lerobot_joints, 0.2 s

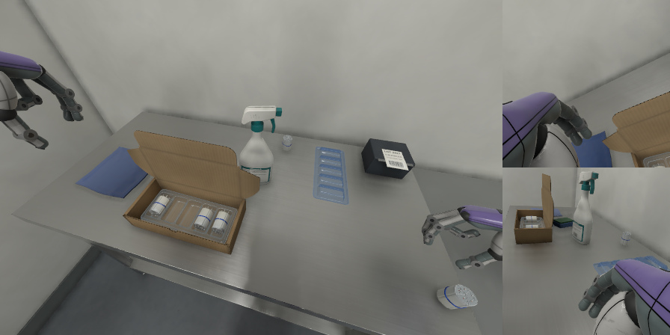R joints 57 106 -66 101 159 -53 -71, 309 -399 104, -24 39 -89, 79 61 5, 44, tips 15 17 124, 24 76 125, 6 76 125, -10 40 66. L joints 17 97 35 126 87 -77 41, 430 321 320, 0 0 -100, -100 0 0, 59, tips 15 -9 124, 23 -83 125, 6 -84 125, -10 -40 66. Torso joints 416. Base. Head 0 47. Camera 172 0 496, 68 0 -73, 0 -100 0
{"right_j1.pos": 56.7, "right_j2.pos": 105.5, "right_j3.pos": -65.9, "right_j4.pos": 100.6, "right_j5.pos": 158.8, "right_j6.pos": -53.4, "right_j7.pos": -71.4, "right_grip.pos": 46, "right_thumb_x.pos": 15.2, "right_thumb_y.pos": 17.4, "right_thumb_z.pos": 124.3, "right_index_x.pos": 23.9, "right_index_y.pos": 76.0, "right_index_z.pos": 125.3, "right_middle_x.pos": 6.4, "right_middle_y.pos": 76.2, "right_middle_z.pos": 125.2, "right_ring_x.pos": -9.9, "right_ring_y.pos": 40.0, "right_ring_z.pos": 65.9, "left_j1.pos": 17.3, "left_j2.pos": 97.5, "left_j3.pos": 34.9, "left_j4.pos": 126.2, "left_j5.pos": 86.8, "left_j6.pos": -76.9, "left_j7.pos": 41.5, "left_grip.pos": 62, "left_thumb_x.pos": 15.3, "left_thumb_y.pos": -9.4, "left_thumb_z.pos": 124.2, "left_index_x.pos": 23.2, "left_index_y.pos": -83.5, "left_index_z.pos": 125.3, "left_middle_x.pos": 6.4, "left_middle_y.pos": -83.7, "left_middle_z.pos": 125.5, "left_ring_x.pos": -9.9, "left_ring_y.pos": -40.3, "left_ring_z.pos": 65.6, "t1.pos": 415.8, "forward.pos": 0.0, "left.pos": 0.0, "turn_left.pos": 0.0, "pan.pos": 0.1, "tilt.pos": 46.9}

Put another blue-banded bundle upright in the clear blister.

{"right_j1.pos": 66.0, "right_j2.pos": 106.2, "right_j3.pos": -77.8, "right_j4.pos": 93.2, "right_j5.pos": 160.2, "right_j6.pos": -59.7, "right_j7.pos": -71.9, "right_grip.pos": 46, "right_thumb_x.pos": 15.2, "right_thumb_y.pos": 17.1, "right_thumb_z.pos": 124.3, "right_index_x.pos": 23.9, "right_index_y.pos": 75.9, "right_index_z.pos": 125.2, "right_middle_x.pos": 6.6, "right_middle_y.pos": 75.9, "right_middle_z.pos": 125.2, "right_ring_x.pos": -9.9, "right_ring_y.pos": 40.1, "right_ring_z.pos": 65.1, "left_j1.pos": 17.1, "left_j2.pos": 97.5, "left_j3.pos": 34.7, "left_j4.pos": 126.2, "left_j5.pos": 86.6, "left_j6.pos": -76.7, "left_j7.pos": 41.5, "left_grip.pos": 62, "left_thumb_x.pos": 15.0, "left_thumb_y.pos": -9.9, "left_thumb_z.pos": 124.2, "left_index_x.pos": 23.2, "left_index_y.pos": -83.6, "left_index_z.pos": 125.3, "left_middle_x.pos": 6.4, "left_middle_y.pos": -83.6, "left_middle_z.pos": 125.5, "left_ring_x.pos": -9.9, "left_ring_y.pos": -40.3, "left_ring_z.pos": 65.7, "t1.pos": 416.8, "forward.pos": 0.0, "left.pos": 0.0, "turn_left.pos": 0.0, "pan.pos": 0.1, "tilt.pos": 46.9}
